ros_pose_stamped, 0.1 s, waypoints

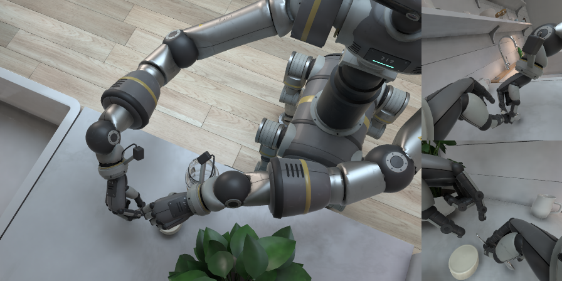R 699 -376 981, -3 59 -81, 100 5 -1, 0, tips 13 35 104, 20 42 105, 5 41 105, -8 35 48, -19 35 44. L 690 -344 1042, 9 -51 -85, -75 53 -40, 14, tips 13 -20 105, 13 -58 105, 5 -37 62, -8 -34 56, -18 -32 50. Camera 826 -140 1935, -34 -16 -93, -41 91 0
right_pose: {position: {x: 0.6993, y: -0.3756, z: 0.9807}, orientation: {x: -0.656, y: -0.687, z: -0.213, w: 0.228}}
right_gripper: {position: 0.0000}
right_thumb: {thumb_x: 0.0127, thumb_y: 0.0349, thumb_z: 0.1038}
right_index: {index_x: 0.0196, index_y: 0.0415, index_z: 0.1053}
right_middle: {middle_x: 0.0047, middle_y: 0.0406, middle_z: 0.1050}
right_ring: {ring_x: -0.0081, ring_y: 0.0352, ring_z: 0.0484}
right_little: {little_x: -0.0186, little_y: 0.0347, little_z: 0.0438}
left_pose: {position: {x: 0.6900, y: -0.3445, z: 1.0421}, orientation: {x: 0.408, y: -0.872, z: 0.261, w: 0.072}}
left_gripper: {position: 0.0145}
left_thumb: {thumb_x: 0.0126, thumb_y: -0.0203, thumb_z: 0.1048}
left_index: {index_x: 0.0128, index_y: -0.0581, index_z: 0.1055}
left_middle: {middle_x: 0.0052, middle_y: -0.0367, middle_z: 0.0625}
left_ring: {ring_x: -0.0084, ring_y: -0.0339, ring_z: 0.0558}
left_little: {little_x: -0.0181, little_y: -0.0324, little_z: 0.0502}

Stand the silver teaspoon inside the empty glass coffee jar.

right_pose: {position: {x: 0.6993, y: -0.3755, z: 0.9807}, orientation: {x: -0.656, y: -0.687, z: -0.213, w: 0.228}}
right_thumb: {thumb_x: 0.0129, thumb_y: 0.0404, thumb_z: 0.1019}
right_index: {index_x: 0.0186, index_y: 0.0384, index_z: 0.1044}
right_middle: {middle_x: 0.0051, middle_y: 0.0394, middle_z: 0.1039}
right_ring: {ring_x: -0.0083, ring_y: 0.0349, ring_z: 0.0493}
right_little: {little_x: -0.0182, little_y: 0.0338, little_z: 0.0446}
left_pose: {position: {x: 0.6900, y: -0.3466, z: 1.0381}, orientation: {x: 0.414, y: -0.868, z: 0.264, w: 0.073}}
left_gripper: {position: 0.0143}
left_thumb: {thumb_x: 0.0124, thumb_y: -0.0201, thumb_z: 0.1048}
left_index: {index_x: 0.0126, index_y: -0.0582, index_z: 0.1054}
left_middle: {middle_x: 0.0058, middle_y: -0.0368, middle_z: 0.0624}
left_ring: {ring_x: -0.0086, ring_y: -0.0334, ring_z: 0.0553}
left_little: {little_x: -0.0179, little_y: -0.0324, little_z: 0.0502}
